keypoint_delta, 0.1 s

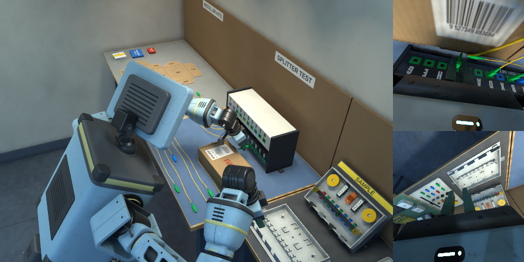R 196 877 698, 38 92 5, -11 -1 99, 19. L 225 1084 1303, 42 89 17, -39 1 92, 11. Base. Camera 1149, 0 61 80, 100 0 0

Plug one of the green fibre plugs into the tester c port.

R500500500 L499506500504500491496500511 B500500500
